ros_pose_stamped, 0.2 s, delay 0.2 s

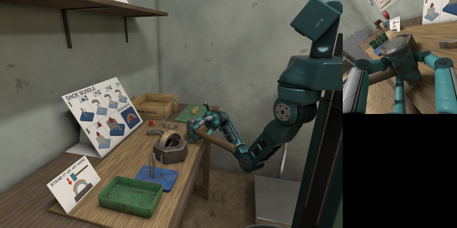R 414 -176 82, 76 63 -17, 25 -52 -81, 38, tips 0 -19 150, 32 18 152, -23 13 152. Base. Camera 465 744 501, 5 -94 -35, -100 -5 -2
pose: {position: {x: 0.4138, y: -0.1762, z: 0.0816}, orientation: {x: -0.757, y: 0.107, z: -0.434, w: 0.476}}
gripper: {position: 0.0383}
thumb: {thumb_x: 0.0000, thumb_y: -0.0194, thumb_z: 0.1504}
index: {index_x: 0.0318, index_y: 0.0184, index_z: 0.1522}
middle: {middle_x: -0.0227, middle_y: 0.0131, middle_z: 0.1516}
base: {forward: 0.0000, left: 0.0000, turn_left: 0.000}

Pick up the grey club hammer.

pose: {position: {x: 0.4116, y: -0.1748, z: 0.0798}, orientation: {x: -0.761, y: 0.108, z: -0.433, w: 0.470}}
gripper: {position: 0.0235}
thumb: {thumb_x: 0.0010, thumb_y: 0.0036, thumb_z: 0.1374}
index: {index_x: -0.0132, index_y: -0.0036, index_z: 0.1232}
middle: {middle_x: 0.0163, middle_y: 0.0001, middle_z: 0.1276}
base: {forward: 0.0002, left: 0.0000, turn_left: 0.000}
